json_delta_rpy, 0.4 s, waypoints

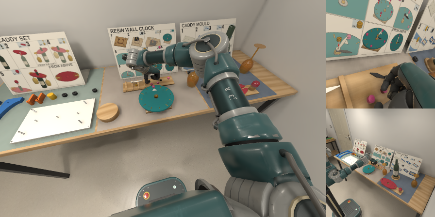R 689 -81 39, -1 0 -100, 63 -78 0, 12, tips 17 28 106, 17 66 108, 6 43 74, -10 41 66, -21 39 59. Base. Head -14 53. Camera 127 -20 494, 58 -14 -80, -24 -97 0

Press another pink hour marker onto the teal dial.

{"arm": {"position": {"x": 3.2, "y": 0.5, "z": -11.0}, "rotation": {"roll": -0.5, "pitch": -0.2, "yaw": 1.4}, "thumb": {"thumb_x": 0.4, "thumb_y": 0.3, "thumb_z": 0.1}, "index": {"index_x": -0.1, "index_y": -0.2, "index_z": -0.1}, "middle": {"middle_x": -0.1, "middle_y": 0.5, "middle_z": -0.1}, "ring": {"ring_x": 0.0, "ring_y": 0.1, "ring_z": -0.7}, "little": {"little_x": -0.6, "little_y": 0.0, "little_z": -0.7}}, "base": {"forward": -0.1, "left": 0.0, "turn_left": 0.0}, "head": {"pan": 0.1, "tilt": -0.1}}
